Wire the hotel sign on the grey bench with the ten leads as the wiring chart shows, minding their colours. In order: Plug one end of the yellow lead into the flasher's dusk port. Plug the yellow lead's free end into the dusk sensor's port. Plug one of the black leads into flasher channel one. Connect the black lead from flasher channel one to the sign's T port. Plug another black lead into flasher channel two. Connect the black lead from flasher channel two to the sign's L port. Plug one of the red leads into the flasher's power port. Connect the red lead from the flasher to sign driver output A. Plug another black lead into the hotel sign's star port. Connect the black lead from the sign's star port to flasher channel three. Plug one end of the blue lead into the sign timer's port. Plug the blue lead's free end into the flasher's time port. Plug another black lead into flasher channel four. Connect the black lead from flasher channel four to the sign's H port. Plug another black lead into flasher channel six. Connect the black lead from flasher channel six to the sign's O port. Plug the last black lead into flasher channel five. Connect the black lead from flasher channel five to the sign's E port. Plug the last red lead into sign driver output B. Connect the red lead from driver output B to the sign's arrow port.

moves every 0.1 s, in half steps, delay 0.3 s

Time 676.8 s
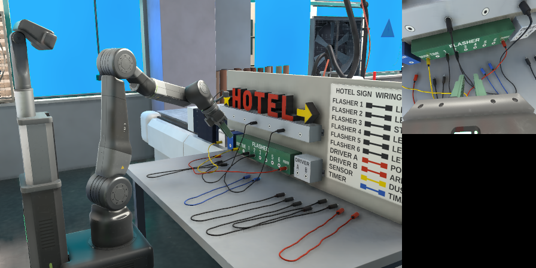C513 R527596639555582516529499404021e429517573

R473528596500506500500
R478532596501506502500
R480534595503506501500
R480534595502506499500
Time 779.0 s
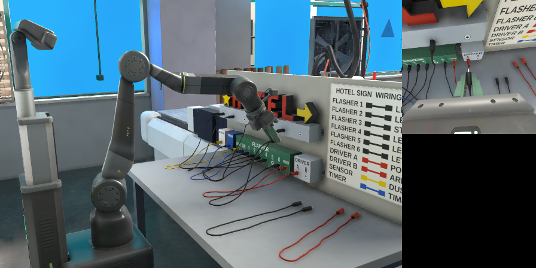C513 R564587584552582524543500410012e445519565

R455486594
R458488596
R460490600
R460490600
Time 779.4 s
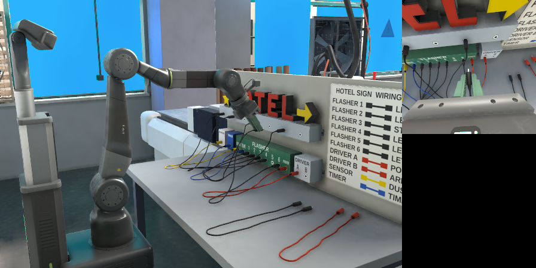C513 R552581603552582524543500410012e434517566

R462490599
R462490599
R462490599
R464492598
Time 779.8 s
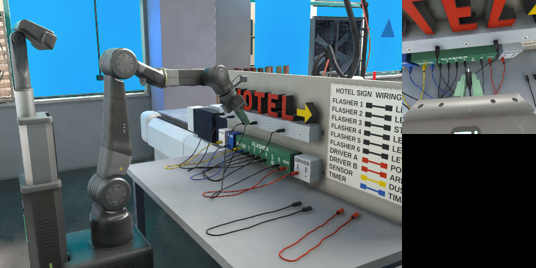C513 R543579625552582524543499410012e431517569

R470500597
R480508595501498502500
R495518589
R508526581502498499500
